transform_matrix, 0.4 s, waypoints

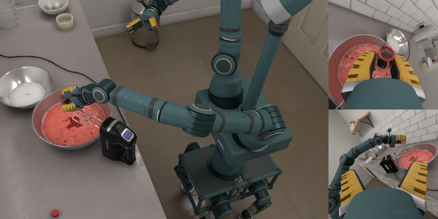R 415 -311 349, 67 73 -7, 66 -64 -38, 87. L 769 -129 249, 65 -50 -57, -27 -85 44, 32. Camera 814 836 1332, -27 -58 -77, -93 36 6
right matrix: 0.325 0.663 0.675 0.415 -0.211 -0.645 0.735 -0.311 0.922 -0.382 -0.070 0.349; gripper: 0.087
left matrix: 0.712 -0.269 0.649 0.769 0.134 -0.855 -0.501 -0.129 0.689 0.444 -0.572 0.249; gripper: 0.032

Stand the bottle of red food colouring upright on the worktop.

right matrix: 0.325 0.662 0.675 0.415 -0.211 -0.645 0.734 -0.311 0.922 -0.382 -0.070 0.349
left matrix: 0.562 -0.485 0.670 0.774 -0.160 -0.858 -0.488 0.020 0.811 0.167 -0.560 0.210; gripper: 0.003
